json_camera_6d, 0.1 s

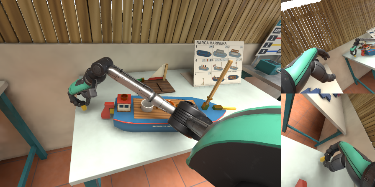R -251 42 568, -10 66 75, -99 -5 -9, 13, tips 16 33 124, 24 62 125, 6 60 125, -10 41 57, -21 41 51. L -517 141 -44, 18 21 96, 2 98 -22, 61, tips 15 -9 124, 23 -84 125, 7 -84 125, -10 -40 66, -21 -39 59. Base. Head -40 32. Camera 479, 10 -78 -62
{"right": {"position": [-0.251, 0.042, 0.568], "rotation": [0.025, 0.753, -0.657, -0.995, -0.046, -0.091], "gripper": 0.013, "thumb": [0.016, 0.033, 0.124], "index": [0.024, 0.062, 0.125], "middle": [0.006, 0.060, 0.125], "ring": [-0.010, 0.041, 0.057], "little": [-0.021, 0.041, 0.051]}, "left": {"position": [-0.517, 0.141, -0.044], "rotation": [0.984, -0.057, -0.171, 0.019, 0.976, -0.218], "gripper": 0.061, "thumb": [0.015, -0.009, 0.124], "index": [0.023, -0.084, 0.125], "middle": [0.007, -0.084, 0.125], "ring": [-0.010, -0.040, 0.066], "little": [-0.021, -0.039, 0.059]}, "base": [0.000, 0.000, 0.000], "head": [-0.699, 0.551]}

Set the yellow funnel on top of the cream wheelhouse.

{"right": {"position": [-0.250, 0.040, 0.566], "rotation": [0.025, 0.753, -0.657, -0.995, -0.046, -0.092], "gripper": 0.000, "thumb": [0.017, 0.052, 0.117], "index": [0.022, 0.052, 0.122], "middle": [0.005, 0.051, 0.121], "ring": [-0.010, 0.042, 0.056], "little": [-0.021, 0.042, 0.051]}, "left": {"position": [-0.517, 0.141, -0.044], "rotation": [0.984, -0.057, -0.171, 0.019, 0.976, -0.218], "gripper": 0.061, "thumb": [0.015, -0.008, 0.124], "index": [0.023, -0.084, 0.125], "middle": [0.007, -0.084, 0.125], "ring": [-0.010, -0.040, 0.065], "little": [-0.021, -0.039, 0.059]}, "base": [0.000, 0.000, 0.000], "head": [-0.698, 0.551]}
